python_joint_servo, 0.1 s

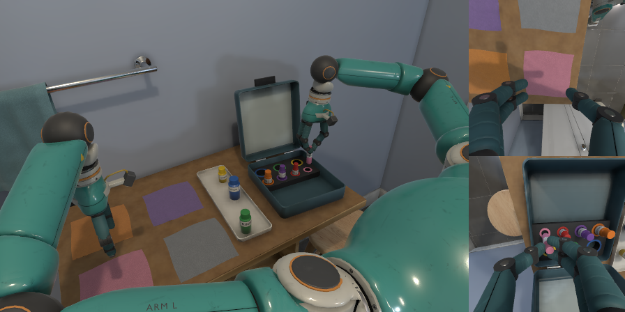R joints 123 77 -65 109 107 -96 -16, 498 -190 109, 1 8 -100, 19 98 8, 0, tips 0 -10 145, 12 8 146, -12 7 147. L joints 118 104 -64 101 -73 104 -157, 472 418 140, 0 1 -100, -99 11 0, 59, tips 0 39 145, 12 -38 147, -12 -38 146. Torso joints 270. Camera -40 427 593, 71 -45 -54, -56 -83 -5
right.servo_j([2.147, 1.344, -1.139, 1.904, 1.865, -1.676, -0.285])
right.gripper.move(0.000)
right.move_thumb(0.000, -0.010, 0.145)
right.move_index(0.012, 0.008, 0.146)
right.move_middle(-0.012, 0.007, 0.147)
left.servo_j([2.051, 1.813, -1.111, 1.771, -1.278, 1.817, -2.745])
left.gripper.move(0.059)
left.move_thumb(0.000, 0.039, 0.145)
left.move_index(0.012, -0.038, 0.147)
left.move_middle(-0.012, -0.038, 0.146)
torso.move(0.270)

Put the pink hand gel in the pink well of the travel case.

right.servo_j([2.117, 1.347, -1.145, 1.923, 1.843, -1.650, -0.282])
right.move_thumb(0.000, -0.004, 0.143)
right.move_index(0.012, 0.004, 0.145)
right.move_middle(-0.012, 0.003, 0.145)
left.gripper.move(0.060)
